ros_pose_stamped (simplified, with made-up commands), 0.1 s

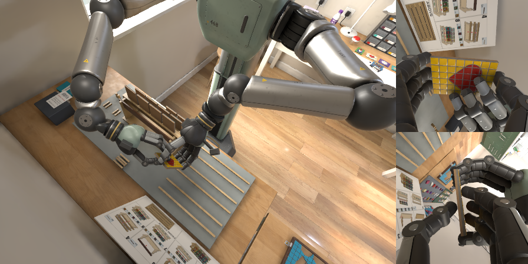R 615 116 1172, -31 86 -41, -77 3 64, 13, tips 0 -16 145, 23 8 147, 0 14 146, -23 8 147. L 608 144 1167, 79 -12 -60, 57 -24 79, 85, tips 0 53 145, 23 -49 147, 0 -49 147, -23 -50 146. Base. Camera 776 296 1742, -45 -23 -86, -60 79 11
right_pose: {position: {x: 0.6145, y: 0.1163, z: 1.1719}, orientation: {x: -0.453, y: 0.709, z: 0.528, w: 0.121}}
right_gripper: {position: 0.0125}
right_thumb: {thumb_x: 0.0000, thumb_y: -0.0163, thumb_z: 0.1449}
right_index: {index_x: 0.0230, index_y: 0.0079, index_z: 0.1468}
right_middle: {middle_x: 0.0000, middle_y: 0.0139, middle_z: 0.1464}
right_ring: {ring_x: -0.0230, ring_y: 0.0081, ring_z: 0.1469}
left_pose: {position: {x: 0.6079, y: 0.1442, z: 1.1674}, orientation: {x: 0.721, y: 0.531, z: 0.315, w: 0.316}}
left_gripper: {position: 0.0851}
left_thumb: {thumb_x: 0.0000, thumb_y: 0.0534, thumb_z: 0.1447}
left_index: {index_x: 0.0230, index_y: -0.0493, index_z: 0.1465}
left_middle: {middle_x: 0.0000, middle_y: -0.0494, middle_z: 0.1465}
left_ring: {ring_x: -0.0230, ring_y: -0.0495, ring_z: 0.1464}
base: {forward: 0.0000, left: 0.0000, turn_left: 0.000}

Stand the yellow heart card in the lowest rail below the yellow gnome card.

right_pose: {position: {x: 0.6150, y: 0.1152, z: 1.1710}, orientation: {x: -0.452, y: 0.709, z: 0.528, w: 0.121}}
right_gripper: {position: 0.0000}
right_thumb: {thumb_x: 0.0000, thumb_y: -0.0013, thumb_z: 0.1389}
right_index: {index_x: 0.0230, index_y: 0.0019, index_z: 0.1438}
right_middle: {middle_x: 0.0000, middle_y: 0.0069, middle_z: 0.1444}
right_ring: {ring_x: -0.0230, ring_y: 0.0011, ring_z: 0.1439}
left_pose: {position: {x: 0.6075, y: 0.1430, z: 1.1680}, orientation: {x: 0.721, y: 0.531, z: 0.315, w: 0.316}}
left_gripper: {position: 0.0853}
left_thumb: {thumb_x: 0.0000, thumb_y: 0.0529, thumb_z: 0.1449}
left_index: {index_x: 0.0230, index_y: -0.0495, index_z: 0.1465}
left_middle: {middle_x: 0.0000, middle_y: -0.0496, middle_z: 0.1465}
left_ring: {ring_x: -0.0230, ring_y: -0.0498, ring_z: 0.1463}
base: {forward: 0.0001, left: 0.0000, turn_left: 0.000}
